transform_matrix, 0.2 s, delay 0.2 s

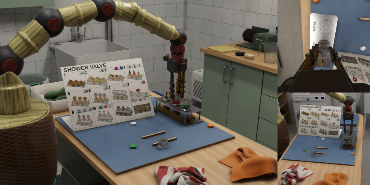R 821 52 125, 0 0 -100, -97 -25 0, 38. Base. Camera -146 -1507 755, 42 85 -32, 90 -44 1
matrix: 0.245 -0.969 0.002 0.821 -0.969 -0.245 -0.005 0.052 0.005 -0.001 -1.000 0.125; gripper: 0.038
base: 0.000 0.000 0.000

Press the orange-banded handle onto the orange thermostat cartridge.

matrix: 0.245 -0.969 0.003 0.819 -0.969 -0.245 -0.003 0.052 0.003 -0.002 -1.000 0.113; gripper: 0.028
